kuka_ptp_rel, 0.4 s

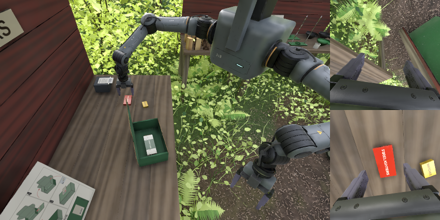R joints 92 57 -122 76 -60 8 57, 498 -492 78, 0 0 -100, -80 60 0, 85. L joints 82 75 -89 109 -71 -21 122, 489 440 192, 34 12 -93, -3 99 12, 94. Torso joints 447. Base. Camera 869 396 855, -45 -53 -72, -78 63 2

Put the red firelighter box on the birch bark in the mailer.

R: PTP_REL {A1 -6.98, A2 -3.54, A3 0.25, A4 -6.02, A5 5.45, A6 0.76, A7 -1.16}
R: GRIP(81.4)
L: PTP_REL {A1 -0.03, A2 -0.07, A3 -0.02, A4 0.00, A5 0.04, A6 -0.03, A7 0.07}
